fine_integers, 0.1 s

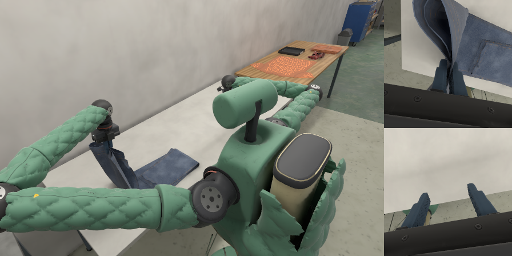R 500 -519 189, 0 0 -100, 0 -100 0, 67. L 620 268 297, 0 11 -99, 0 -99 -11, 7. Base. Camera -236 599 955, 57 -60 -56, -74 -67 -5
49992,-51853,18862,-31367,-46,6,6693,62014,26789,29672,-30284,-63,12,662,0,0,0

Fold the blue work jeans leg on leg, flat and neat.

50022,-51839,18893,-31375,-44,-15,6693,62036,24190,30750,-29778,-60,36,422,4,-4,1
